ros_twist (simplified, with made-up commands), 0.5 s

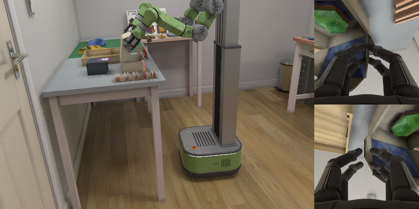R 579 -62 1075, 61 25 -75, -45 89 -7, 15, tips 18 -16 146, 18 15 147, -18 15 147, -18 -16 147. L 564 206 1057, 63 -19 -75, 37 93 8, 0, tips 18 9 146, 18 -5 146, -18 -6 146, -18 8 146. Base. Camera 501 1908 1357, -5 -93 -38, -100 8 -6

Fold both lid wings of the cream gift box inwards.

right_twist: {linear: {x: 0.006, y: 0.031, z: -0.030}, angular: {x: 0.00, y: 0.00, z: 0.00}}
right_gripper: {position: 0.006}
right_thumb: {thumb_x: 0.000, thumb_y: 0.000, thumb_z: 0.000}
right_index: {index_x: 0.000, index_y: -0.016, index_z: 0.000}
right_middle: {middle_x: 0.000, middle_y: 0.001, middle_z: -0.002}
right_ring: {ring_x: 0.000, ring_y: 0.015, ring_z: 0.000}
left_twist: {linear: {x: 0.000, y: 0.000, z: 0.000}, angular: {x: 0.00, y: 0.00, z: 0.00}}
left_gripper: {position: 0.000}
left_thumb: {thumb_x: 0.000, thumb_y: 0.000, thumb_z: 0.000}
left_index: {index_x: 0.000, index_y: 0.000, index_z: 0.000}
left_middle: {middle_x: 0.000, middle_y: 0.000, middle_z: 0.000}
left_ring: {ring_x: 0.000, ring_y: 0.000, ring_z: 0.000}
cmd_vel: {linear: {x: 0.000, y: 0.000}, angular: {z: 0.000}}
